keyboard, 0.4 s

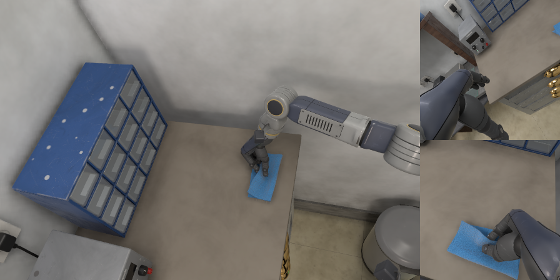R -38 872 432, 17 85 -50, -89 35 30, 0, tips 15 37 126, 17 52 126, 7 44 68, -10 41 60, -22 40 55. L 37 722 34, 0 100 0, 96 0 -26, 96, tips 15 12 123, 21 -106 124, 4 -106 125, -13 -107 122, -28 -104 102. Camera 1787, -18 83 53, 98 21 0

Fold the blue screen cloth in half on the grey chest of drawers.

R> z4 thumb 0 -3 0 index 0 3 0 middle 0 -1 3 ring 1 -1 2 little 1 -1 3
